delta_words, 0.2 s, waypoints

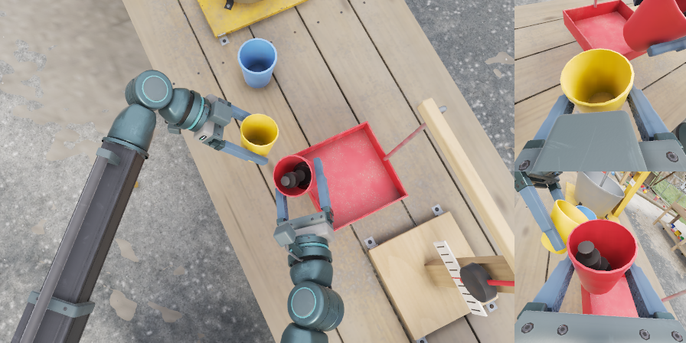R 73 740 170, -5 34 94, 89 -41 20, 62. L 9 795 239, 80 57 -20, -9 -22 -97, 63. Camera 939, 0 97 22, 100 0 0

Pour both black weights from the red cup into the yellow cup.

R left 16 up 12 away 38 tipaway 6 ccw 16 tipright 20 close 8 L left 45 down 3 near 38 tipnear 8 cw 6 tipleft 4 close 7
